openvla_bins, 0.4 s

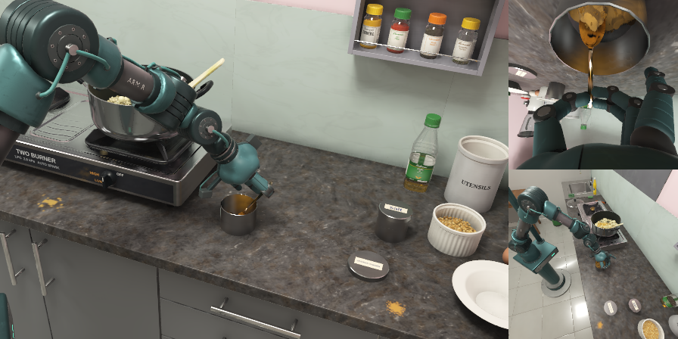R 23 46 1193, 55 55 63, -50 -38 78, 1, tips 0 -14 129, 35 82 143, 12 5 130, -12 5 131, -35 85 142. Camera 749, 6 -85 -53

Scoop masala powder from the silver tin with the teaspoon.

128 136 127 109 110 157 0 128 128 128 128 128 128 128 128 128 128 128 128 128 128 128
